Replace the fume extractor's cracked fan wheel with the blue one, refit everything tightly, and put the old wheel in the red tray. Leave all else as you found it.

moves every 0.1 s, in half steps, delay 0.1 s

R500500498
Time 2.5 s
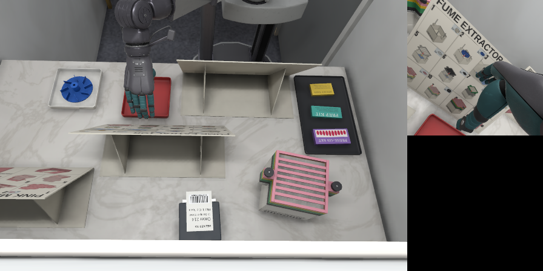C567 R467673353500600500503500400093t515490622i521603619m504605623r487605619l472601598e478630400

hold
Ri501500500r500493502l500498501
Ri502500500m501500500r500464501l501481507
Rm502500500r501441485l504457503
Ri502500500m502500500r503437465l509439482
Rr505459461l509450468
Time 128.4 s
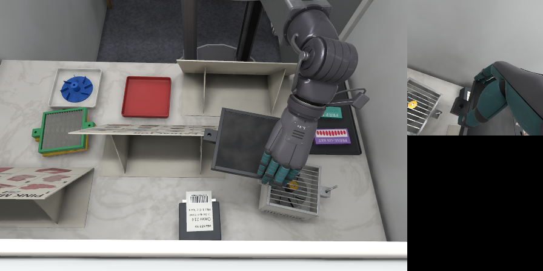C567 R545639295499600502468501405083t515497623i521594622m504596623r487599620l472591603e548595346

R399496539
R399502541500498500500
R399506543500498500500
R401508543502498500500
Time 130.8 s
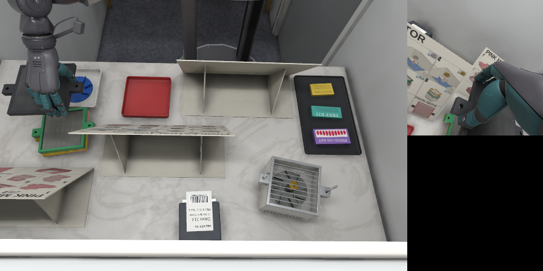C567 R415656342505600502490503401083t515497623i521594622m504596623r487599620l472591603e429610387

R466598493500492500500
R480602495500494500500
R488604498
R492604498
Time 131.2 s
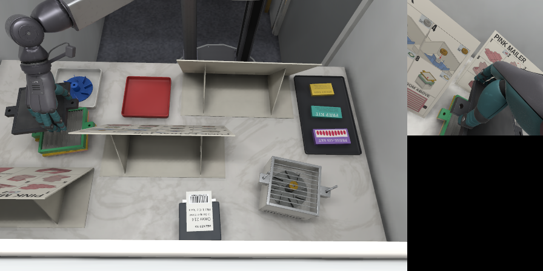C567 R407678341507600503498503400083t515497623i521594622m504596623r487599620l472591603e419628385

R496596498
R500582498
R502564500
R502536500502498502500
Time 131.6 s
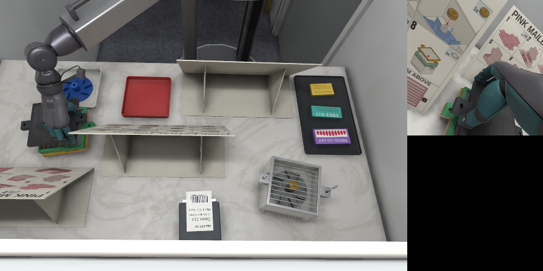C567 R406699341507600503498503400083t515497623i521594622m504596623r487599620l472591603e417646385

hold
hold
hold
hold
R502500498
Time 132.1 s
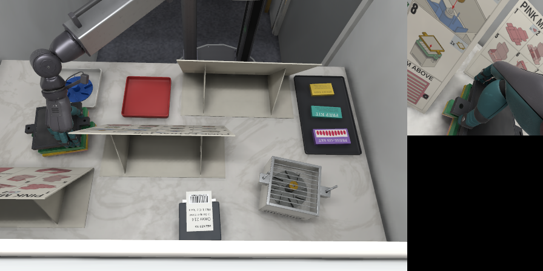C567 R406704341506600503499503400083t515497623i521594622m504596623r487599620l472591603e417650385

R504500498500500500500
hold
hold
hold
R500516498500502500500
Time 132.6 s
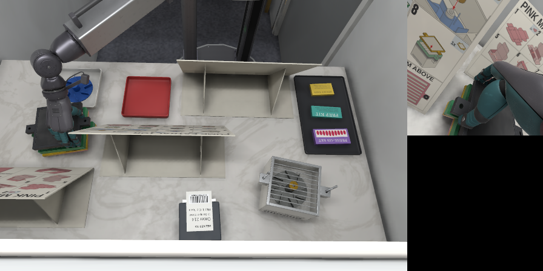C567 R406704341507600503499503400083t515497623i521594622m504596623r487599620l472591603e417650385

R500532498502504498500
R500524498
hold
hold
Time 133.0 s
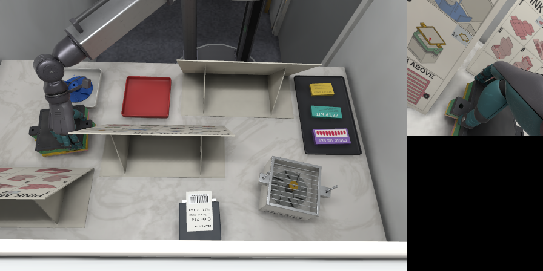C567 R406708341508600504497504400083t515497623i521594622m504596623r487599620l472591603e417654384

R502500498t503553488i499473501m501479499r501493501
R502502498t500519500i500491501m501493500r500498501
Rt500499500i500499500m500501500r500501500
R500498500i500501500l500501500
Rt499500501m500501500r500501500
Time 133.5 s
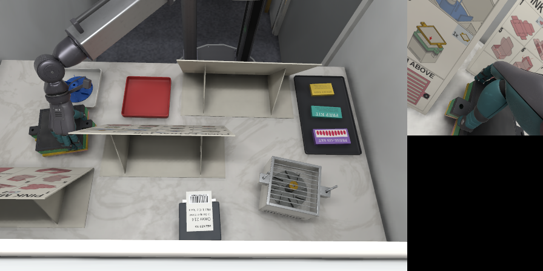C567 R406709341508600504497504400087t515494622i521595621m504597623r487600620l472591603e417654384

Ri500501500m500501500r500501500l500502499
R502498498t499498499i500502499m500503500r500503500l500503499
R502490498t497493496i500509496m500509499r500507498l500507497
R502464494t502487493i501512495m500511497r500508497l500508496
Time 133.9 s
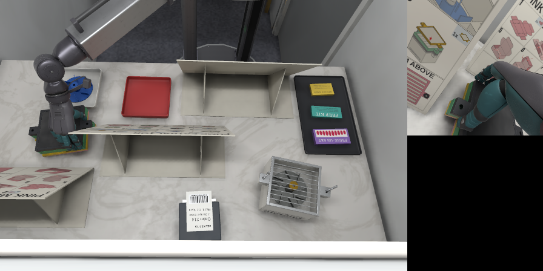C567 R406708341508600504497504400091t515493622i520597621m504600623r487603620l472594602e417654384

R502434490500502500500t499490496r501506497l500509495
R507412478500504500500t501495498
R511404468500506498500t501501501r501502499l500505497
R511402462500506498500t503502501l500504498
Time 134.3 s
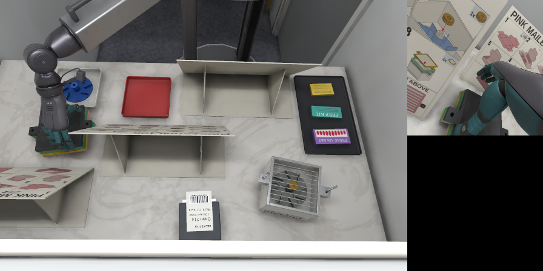C567 R407693338508600504495504400093t514482618i521609616m503610620r487610617l472603597e418643382

R513404460500506498500t500503501
R517404459500506500500t499502501
R525408457500506500500
R539414453500506498500
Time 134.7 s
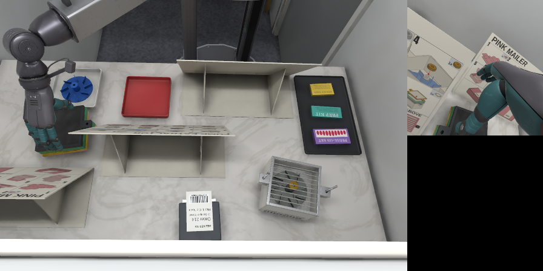C567 R410672329509600503490504401093t515485619i521609616m503610620r488611617l472606595e421625375

R553424454500506498500
R569438454498506500500
R581448455498506500500
R589458457500506498500
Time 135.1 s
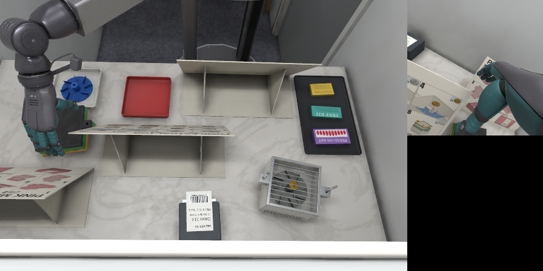C567 R423656319509600502485504401093t515485619i521609616m503610620r488611617l472606595e431610367

R593470461
R597478463500502500500
R599484463500504500500
R599488463
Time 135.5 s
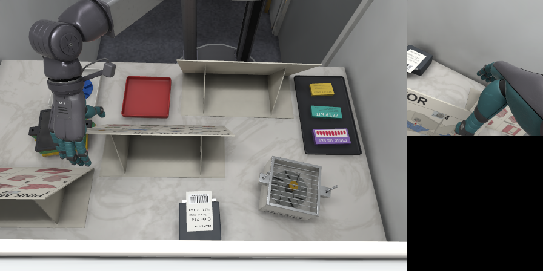C567 R443650311510599503483504402093t515485619i521609616m503610620r488611617l472606595e449604360

R601490465498502498500
R603494467498504498500
R603496469
R601500469500504500500
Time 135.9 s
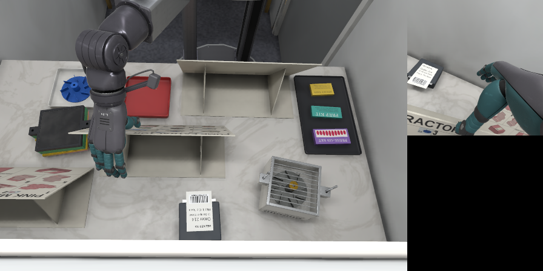C567 R465648304511599502480504402093t515485619i521609616m503610620r488611617l472606595e469602354

R601502471500504500500
R603508473500506498500
R603512475500506498500
R601514477500506500500
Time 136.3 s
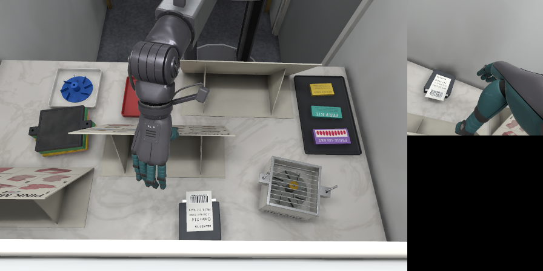C567 R488649298511599502476504403093t515485619i521609616m503610620r488611617l472606595e489603349

R601518479498506500500
R603522481498506498500
R601526483500506498500
R601530485500506500500
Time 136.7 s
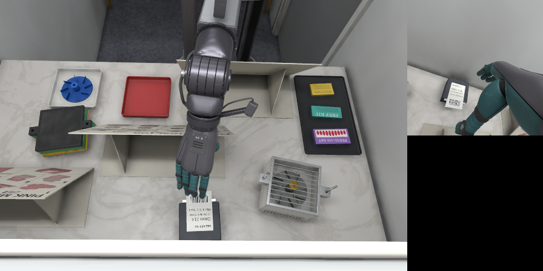C567 R510653294512599500471504404093t515485619i521609616m503610620r488611617l472606595e509607346

R598532487500506500500
R598532487500508498500
R601534485500508498500
R598532487500508500500
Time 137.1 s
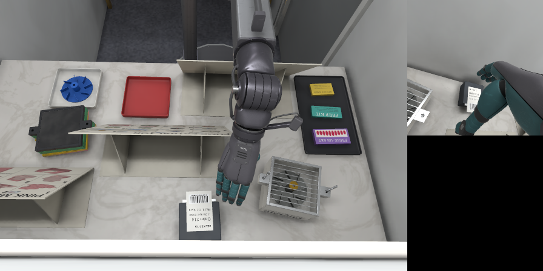C567 R532661291512599500466504406093t515485619i521609616m503610620r488611617l472606595e529612343

R596532487500508500500
R598534487498506498500
R598532487498506498500
R598532487500508500500
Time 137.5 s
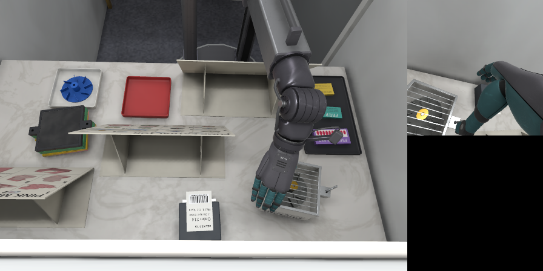C567 R554668288512599499461504408093t515485619i521609616m503610620r488611617l472606595e549619341

R598534487500508500500
R596536487500506498500
R592542487500506498500
R580556489500506500500
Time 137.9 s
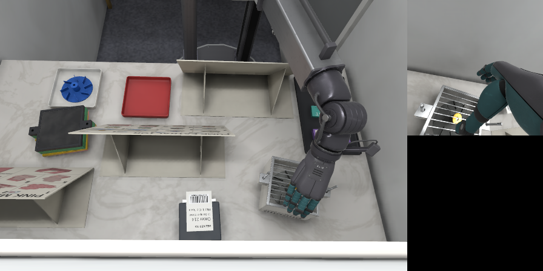C567 R575676285512599498456504410093t515485619i521609616m503610620r488611617l472606595e570625337

R564566492500506500500
R540570495
R518560497
R502534498498500498500
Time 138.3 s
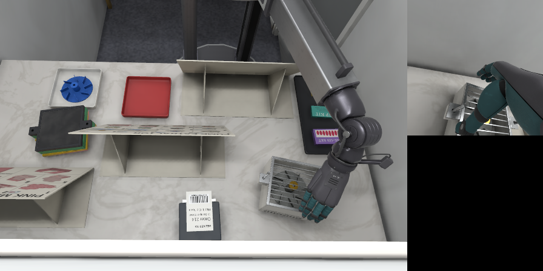C567 R588690284512599498452504412093t515485619i521609616m504610620r488611617l472606595e583637335

R498510500
hold
R498500500
hold
hold
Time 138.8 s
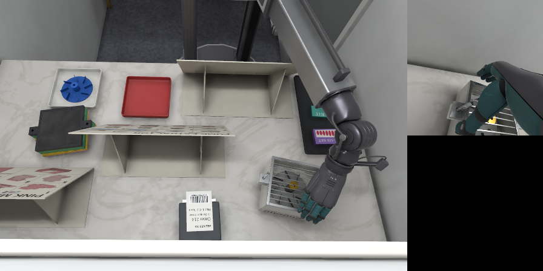C567 R588693284513599497452504412093t515485619i521609616m504610620r488611617l472606595e584641335

R496498500
R494500500
hold
hold
R498498500
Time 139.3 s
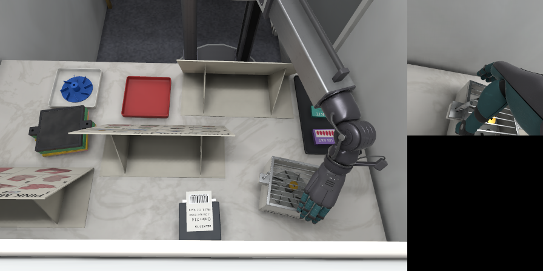C567 R588693284513599497453504412093t515485619i521609616m504610620r488611617l472606595e583641335

hold
R500504500500496500500
R502514498500488500500
R502522496500486500500
R502522496500490500500
R500518498500494500500
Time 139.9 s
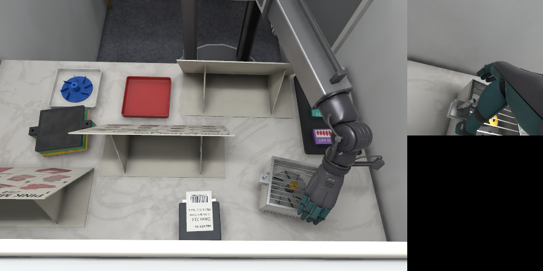C567 R588696283512599498458504409093t515485619i521609616m503610620r488611617l472606595e582644335

hold
hold
hold
Rt500504502i500496502m501497502r500496502l500494504
Rt500507503i500493504m501494503r500492503l500491505
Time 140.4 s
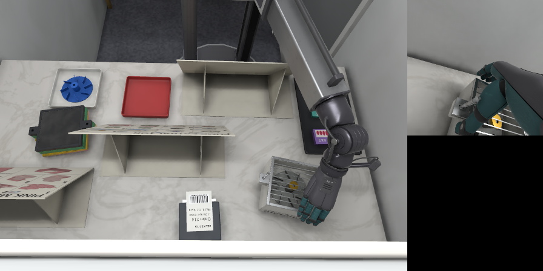C567 R588698283512599499461504408093t515485619i521609616m503610620r488611617l472606595e582646335

Rt500510502i500491504m500491502r500489502l500490506
Rt500511501i500490503m500489501r500489501l500493504
Rt499506500i500492502m500494500r500494500
Rt500520502i500493501m500495501r500496501l500501500
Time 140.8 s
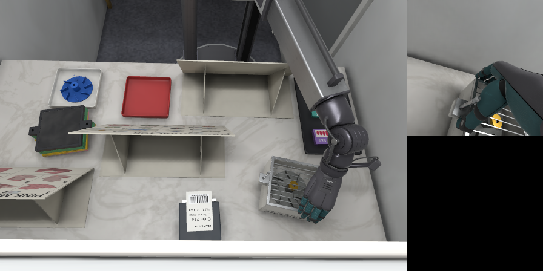C567 R589698283512599499461503408093t516492621i521600620m504601622r488601619l472597601e582646335

Rt501546498i499482502m500489501
Rt504565488i499471501m500483501r500494502
R498498498500498504500r500488502l500499500
R500494498502494510500t506569479i499462499m500473497r500487502
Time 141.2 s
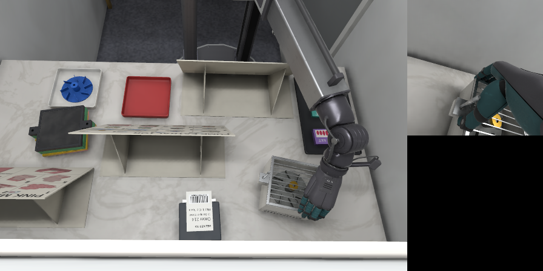C567 R589698284512599499461504408085t515495622i521594621m504597623r488601619l471597601e582645335

R502490498502494514500t504563484i499467500m500476497r501489502l501496502
R502486498501496516500t502555489i499472501m501479498r501491502l501494503
R502478498500500516500t501554490i499473501m501481498l500493503
R502472500500502516500t500555488i500472501r501493501l500495502
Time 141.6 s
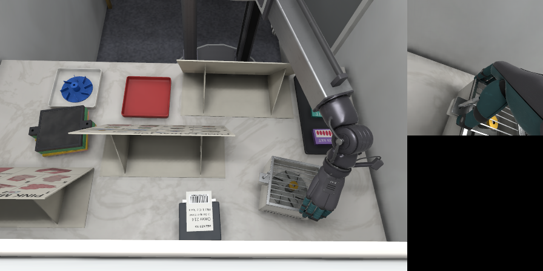C567 R588697283505600501465503406084t517496623i521594622m504595623r487599620l472594602e584644334

R502476498502502512500t501561485i500468500m500480498r501492501
R500488498t502566480i500462499m500476497r501490502
Rt502568478i499461499m500475497r501489502
R496498498500500502500i499461499
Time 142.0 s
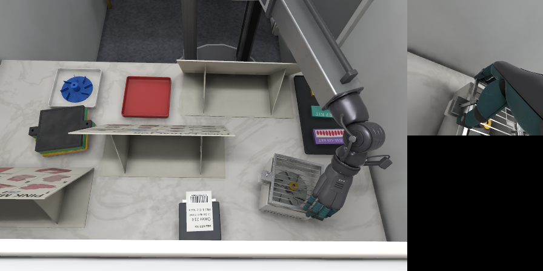C567 R589693284498600501464501407084t517497623i521595622m504596623r488599619l472589604e588641334

Rt502567479i499462499r501490502
R498496500
R498490500t502569478i499461499
R498484500502500502500
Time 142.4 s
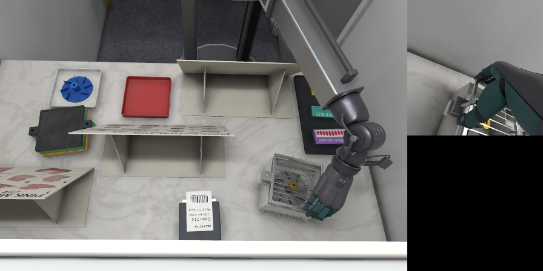C567 R589692284497600501465500406084t517496623i521594622m504595623r488599620l472589604e588641334

R498478500
R498476500
R498474500
R498472500
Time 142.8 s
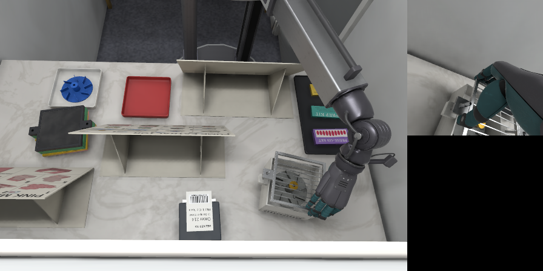C567 R589688284496600502465500406084t517496623i521595622m504595623r488599620l472589604e588637334

R498472500
R498480500
Rt501568478r501491501
hold
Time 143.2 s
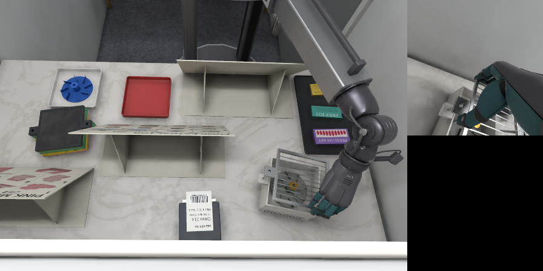C567 R589683284497600502465500406084t517496623i521595622m504595623r488599620l472589604e588633334

hold
R496492500
R496486500
R496480500
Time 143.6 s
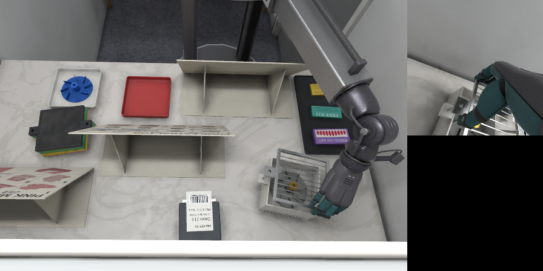C567 R589683284497600502465500406084t516496623i521595622m504595623r488599620l472589604e588632334

R496476500
R498476500
R498476500
R498484500
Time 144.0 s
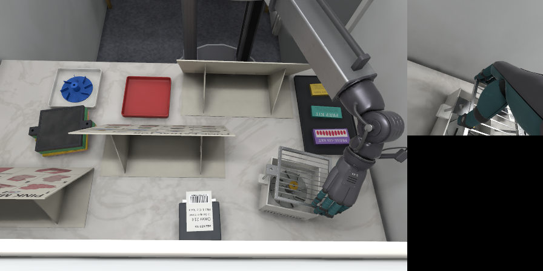C567 R589678284496600502464500407084t515496623i521595622m504595623r488599619l472589604e588629334

Rr500489502
hold
hold
R482470505500498500500
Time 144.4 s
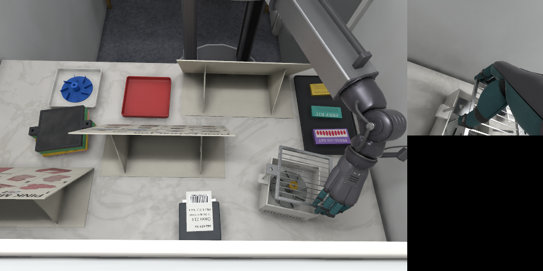C567 R589677284496600502465500406084t515496623i521595622m504595623r487599620l472589604e588627334

R464440513
R445424522500496498500
R439422526500492496500
R431420528502492496500
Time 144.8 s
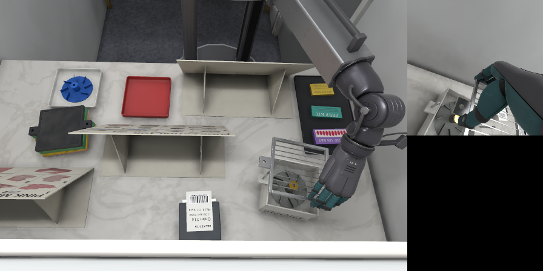C567 R581664287498600501467500406084t515496623i521595622m503595623r487599620l472589604e582618337

R429422528502494496500
R423430530502494498500
R419438531500494498500
R411450533500496498500
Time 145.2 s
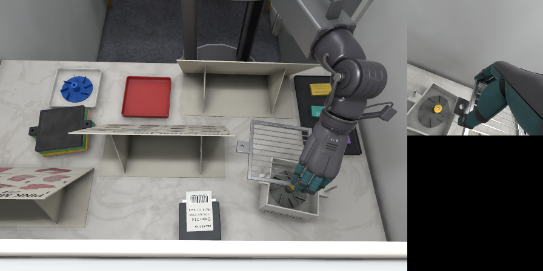C567 R565649293500600502472502404084t515496623i521595622m503595623r487599620l472589604e566604344

R405460533502496498500
R403472535502496498500
R401480535
R399488535502498500500
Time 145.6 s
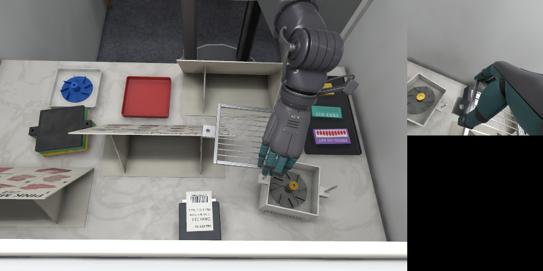C567 R545641301502600502475502403084t515496623i520595622m503595623r487599620l472589604e547597351

R399494533
R399502533500500498500
R399506533
R399508533502500500500
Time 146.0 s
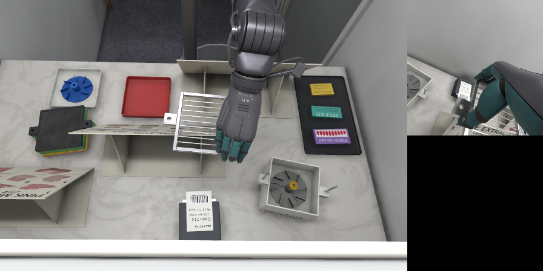C567 R523640309504600501476502403084t515496623i520595622m503595623r487599620l472589604e528596359

R397508533
R397508533
R399508533500500500500
R399508535
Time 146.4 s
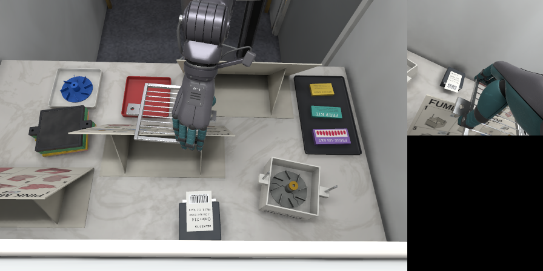C567 R501642316504600502476503403084t514496623i520595622m503595623r487599620l472589604e509597366

R399508533502500500500
R399508533
R401508533
R401508533t504567479i500460499r500490502
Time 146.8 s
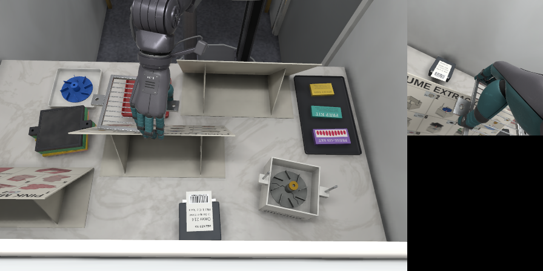C567 R479644323505600502477503403084t514496623i520595622m503595623r487599620l472589604e490599372

R399510533500500500500
R399510533
R399508533502500500500
R401508533
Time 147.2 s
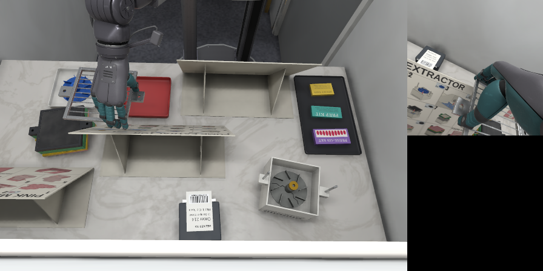C567 R457646331506600502477503403084t515496623i521594622m504595623r487599620l472589604e471601379

R401508533502500500500
R399512533
R399518531500498500500
R403526529500496498500
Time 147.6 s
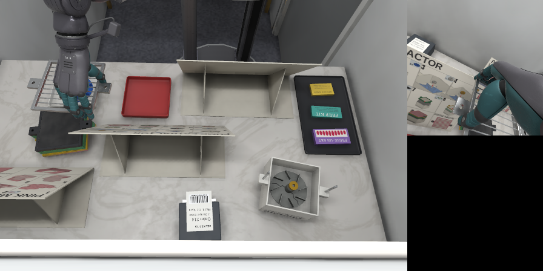C567 R435649338507600503477504403084t515496623i521594622m504595623r487599620l472589604e452602384

R407536525502494498500
R413552519502490498500
R426566514502486498500
R446582502502482498500
